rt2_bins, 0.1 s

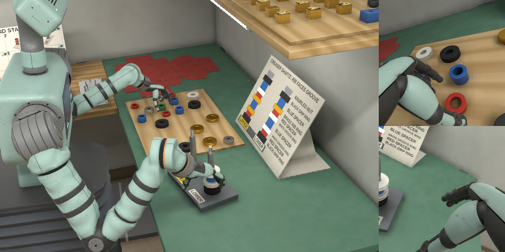R 440 -220 967, 0 34 -94, 100 0 0, 81, tips 13 -10 103, 18 89 104, 3 90 105. L 402 513 853, 25 -28 -93, -74 -67 0, 42, tips 13 -2 105, 12 -76 106, 5 -37 62. Base. Camera 293 -1304 1765, 10 87 -49, 99 -15 -6

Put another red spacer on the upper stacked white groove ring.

0 128 128 128 128 128 128 0 128 128 128 128 128 128 128 128 128 128 128 128 128 128 128 121 128 128 128 128 128 128 128 128 128 128 128 128
